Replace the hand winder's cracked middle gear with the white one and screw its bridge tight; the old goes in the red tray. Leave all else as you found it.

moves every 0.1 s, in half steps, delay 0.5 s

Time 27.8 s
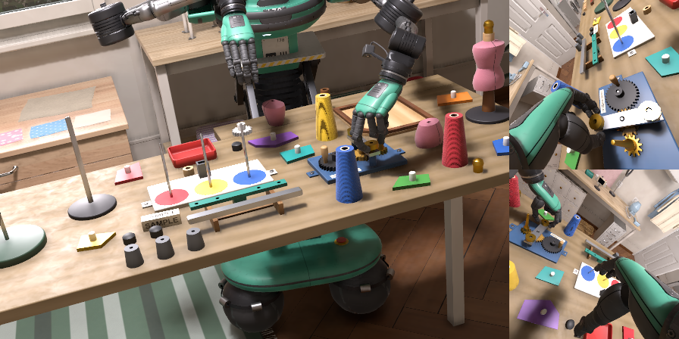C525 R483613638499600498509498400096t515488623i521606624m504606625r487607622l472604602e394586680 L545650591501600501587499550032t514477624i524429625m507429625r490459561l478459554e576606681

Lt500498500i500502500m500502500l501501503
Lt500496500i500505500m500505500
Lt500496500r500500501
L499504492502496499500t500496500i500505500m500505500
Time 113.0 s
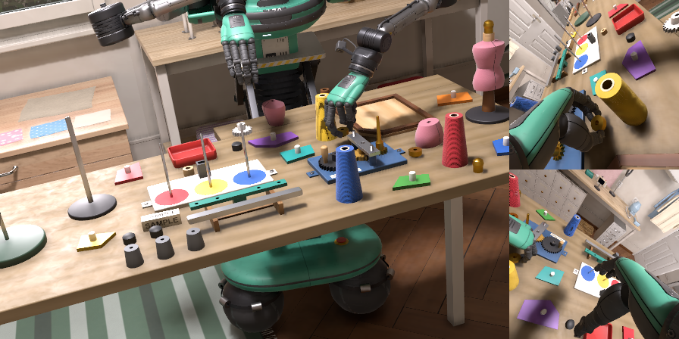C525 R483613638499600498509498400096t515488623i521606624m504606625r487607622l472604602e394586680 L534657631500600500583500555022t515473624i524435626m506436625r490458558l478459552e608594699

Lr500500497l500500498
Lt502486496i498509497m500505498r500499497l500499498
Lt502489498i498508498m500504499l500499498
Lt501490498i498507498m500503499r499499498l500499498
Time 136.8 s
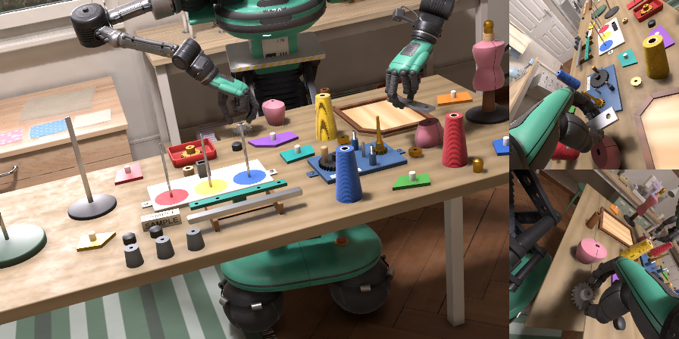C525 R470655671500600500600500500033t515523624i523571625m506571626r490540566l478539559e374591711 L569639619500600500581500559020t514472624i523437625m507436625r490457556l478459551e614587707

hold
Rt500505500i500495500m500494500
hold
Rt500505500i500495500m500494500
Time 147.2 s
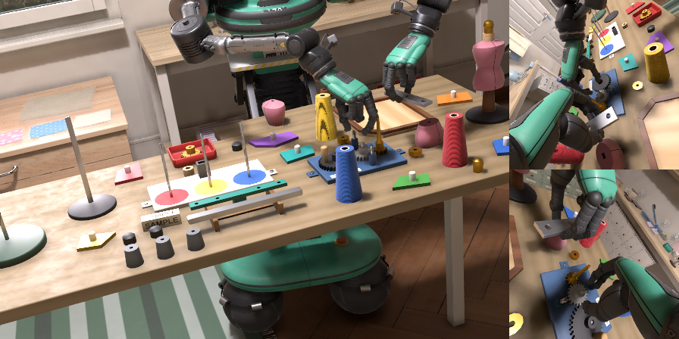C525 R537642603500600499582499443030t515524625i524569625m506569626r490540566l478539560e445599664 L567634618500600500583500556020t515472624i524437625m506436626r490457556l478459551e613586704

R397484527504504501500e424480530 L451522475498516501500
R396482525503504501500 L466534483498510501500
R401486526 L483548489499504498500
R406486524502502499500 L493550494
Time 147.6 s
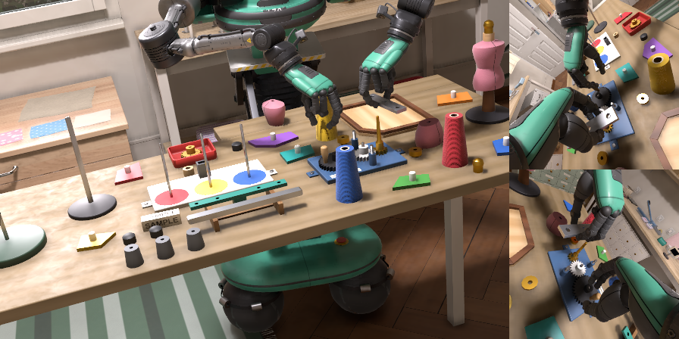C525 R517638609500600498580499441030t515524625i524569625m506569626r490540566l478539560e423600667 L552634612502600498591499542020t515472624i524437625m506436626r490457556l478459551e604586693

R420490519504502499500 L498540494
R435492515502502499500 L499528496
R455496510503502501500 L501516496
R470498505 L501508496
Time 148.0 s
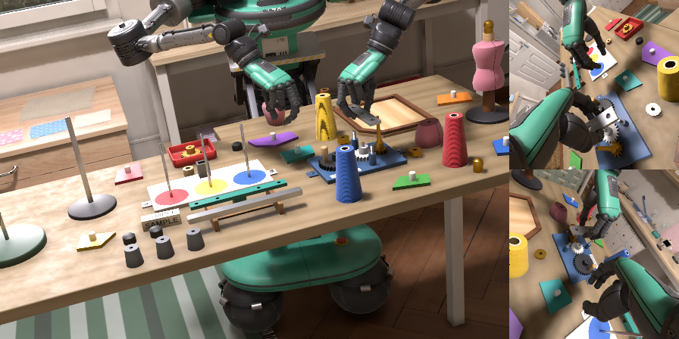C525 R495633615500600499579499438030t515524625i524569625m506569626r490540566l478539560e403598676 L541638607502600497595499530020t515472624i524437625m506436626r490457556l478459551e594588686

R485500499
hold
R499504496 Lt504474490i498514495
hold
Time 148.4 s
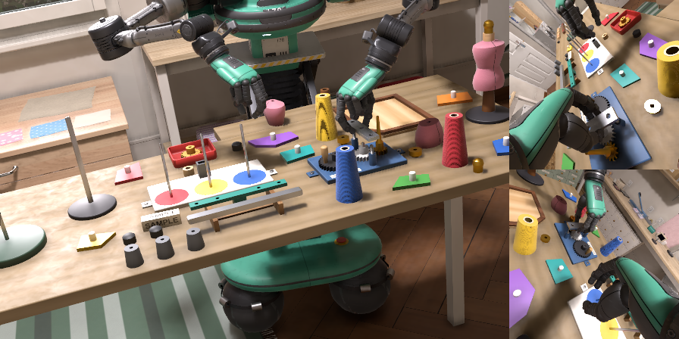C525 R478630620500600499577499437030t515524625i524569625m506569626r490540566l478539560e391596686 L540646607503600496595498530020t515472624i524437625m506436626r490457556l478459551e593592685

hold
L498506494501502502500
L497512492503502503500
L497516492
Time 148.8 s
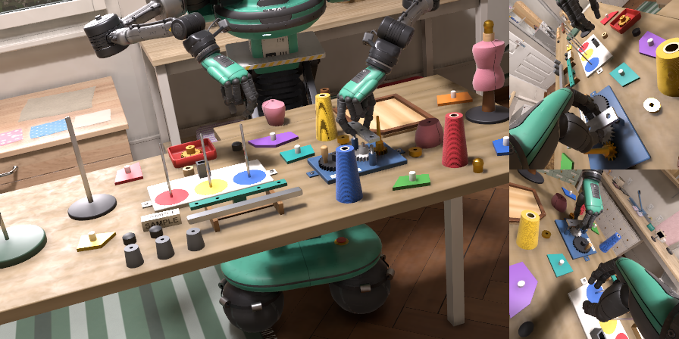C525 R475629621500600500577500436030t515524625i524569625m506569626r490540566l478539560e388595688 L540646607503600496595499530020t515472624i524437625m506436626r490457556l478459551e593592685

L498514494
L498514494
L499514496
L499510496
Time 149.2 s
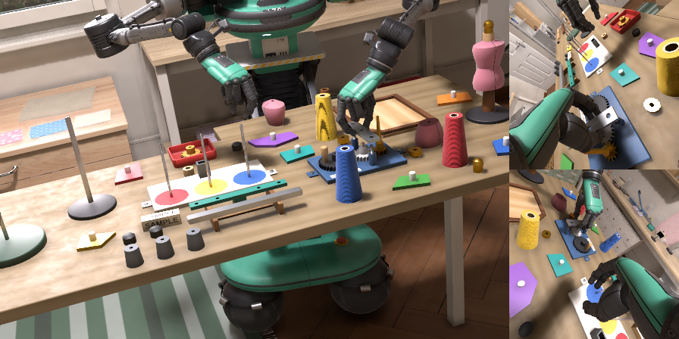C525 R475629621500600500577500436030t515524625i524569625m506569626r490540566l478539560e388595688 L540647607502600497596499529020t516472624i524437625m506436626r490457556l478459551e593592685

hold
hold
hold
L498512494
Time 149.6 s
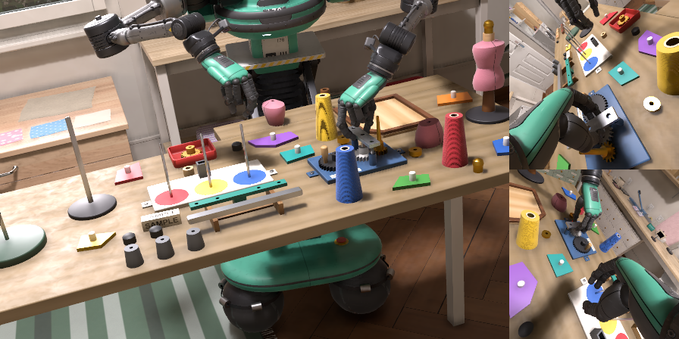C525 R475629621500600500577500436030t515524625i524569625m506569626r490540566l478539560e388595688 L540650606501600498596499529020t515472624i524437625m506436625r490457556l478459551e592594685

L498520494
L499522496
L499520496
hold
hold
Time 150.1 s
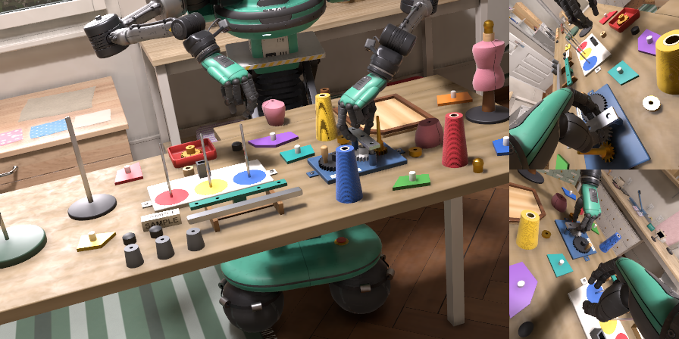C525 R475629621500600500577500436030t515524625i524569625m506569626r490540566l478539560e388595688 L540650606501600498596499529020t515472624i524437625m506436625r490457556l478459551e591594685

hold
L498504494t501487497i499507498m500507498
Lt499500500i500501500m500501500
Lt500501500i500499500m500499500
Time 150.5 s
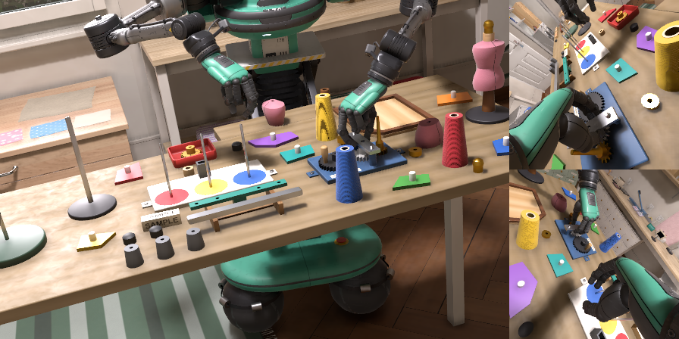C525 R475629621500600500577500436030t515524625i524569625m506569626r490540566l478539560e388595688 L540653606501600498596499529020t515472624i524437625m506436625r490457556l478459551e591596685

Lt500501500i500498500m500498500
Lt501501500i500497500m500497500
Lt500502500i500497500m500497500
Lt500507500i500492500m500492500r500502503l500500502
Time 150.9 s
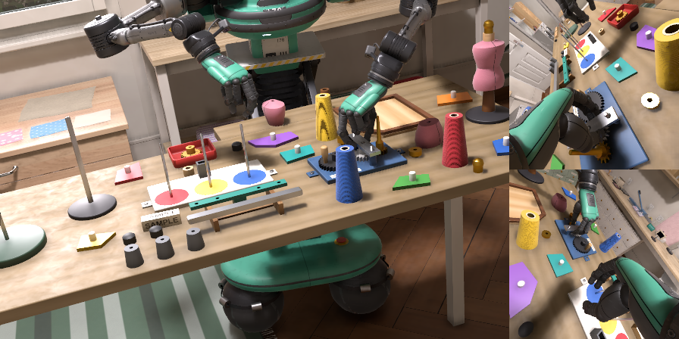C525 R475629621500600500577500436030t515524625i524569625m506569626r490540566l478539560e388595688 L540654606501600498596499529021t515472624i524437625m507436626r490457556l478459551e591596685

Lt500505500m500494499r500503504l500501503
Li499495500r500502507l501502506
Ll500501504
Lr500500504
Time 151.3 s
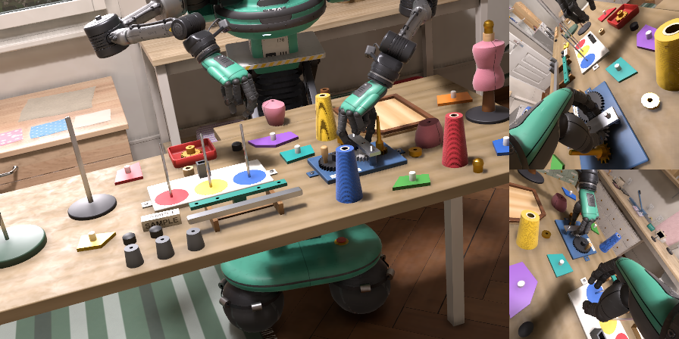C525 R475629621500600500577500436030t515524625i524569625m506569626r490540566l478539560e388595688 L540654606501600498596499529026t515475624i525434626m507433626r490457556l478459551e591596685

L499502496r500500502l500500502
L499492496501502502500r500500502
L499478496503502501500r500500502e531484516
L499466496503500501500l501500501e533476515
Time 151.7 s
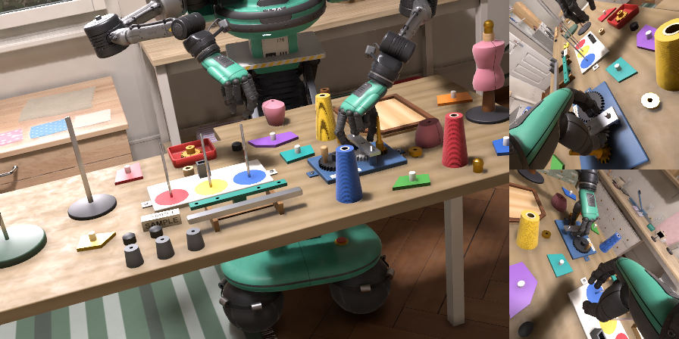C525 R475629621500600500577500436030t515524625i524569625m506569626r490540566l478539560e388595688 L540654606501600498596499529038t515480624i524427626m507427625r490460562l478460555e591596685

L497460499503498503500l501500501
L495468508503492503500
L493490526503486501500l500500501
L487508547502476499500
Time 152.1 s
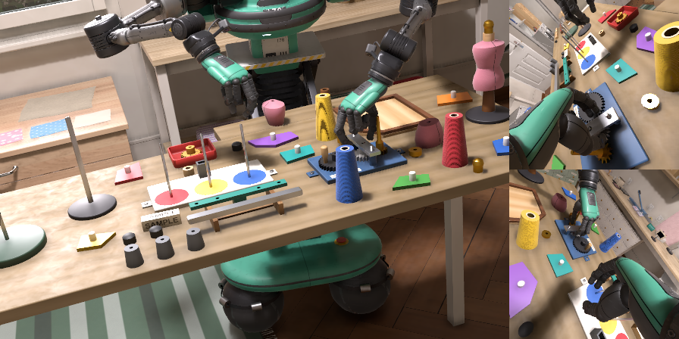C525 R475629621500600500577500436030t515524625i524569625m506569626r490540566l478539560e388595688 L540652606501600498596500528038t515480624i524427626m507427625r490460565l478460558e591596685

L482520566502468499500
L479524576502464499500
L478522574502466499500
L480522561503472501500
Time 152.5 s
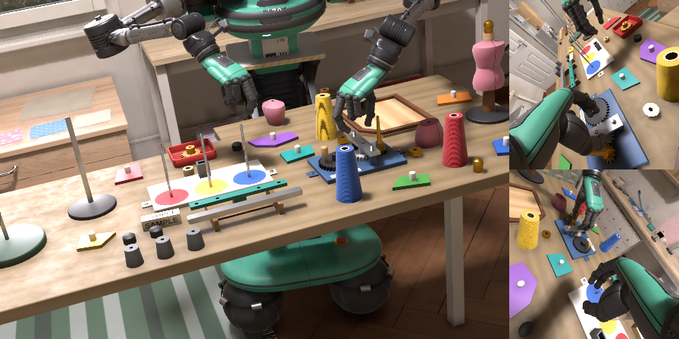C525 R475629621500600500577500436030t515524625i524569625m506569626r490540566l478539560e388595688 L540645608499600500595501532038t515480624i524427626m507427625r490460566l479461559e593591685

R497504497 L485526542503480501500e542492551
L491528522503488501500
L494528507500494500500
L497524499
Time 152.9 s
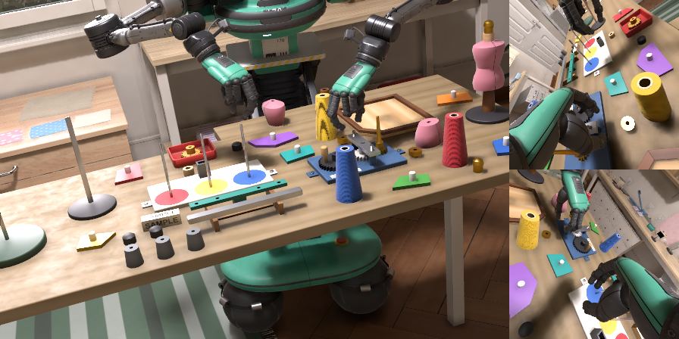C525 R475629621500600500577500436030t515524625i524569625m506569626r490540566l478539560e388595688 L536648623500600500584500554038t515480624i524427626m507427625r490460566l478461559e605590695

hold
hold
L497504497
hold
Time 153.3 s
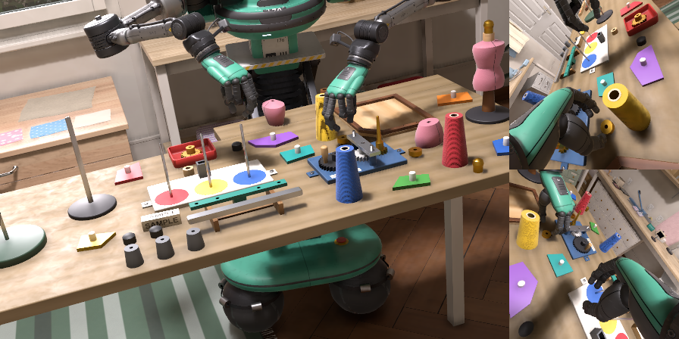C525 R475629621500600500577500436030t515524625i524569625m506569626r490540566l478539560e388595688 L534652631499600500577501564038t515480624i524427626m507427625r490460566l478461559e609590700

L499512496
L499522498
L498530501
L497528499
L497526499
